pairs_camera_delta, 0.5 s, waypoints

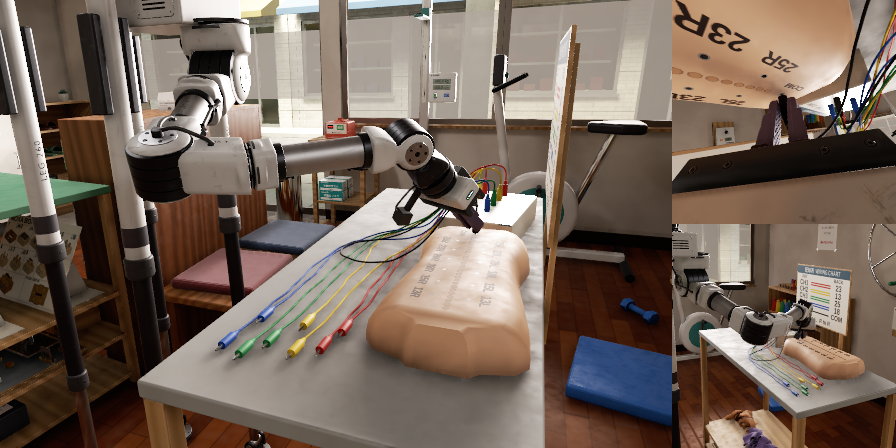R 247 -3 878, 61 53 58, -55 -25 80, 10. Base. Camera 1130, -3 -96 -30

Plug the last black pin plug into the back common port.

position x=+1 y=+3 z=+1 rotation rx=-0.3 ry=-0.1 rz=+0.6 grip=-10 | base forward=-1 left=+0 turn_left=+0.0
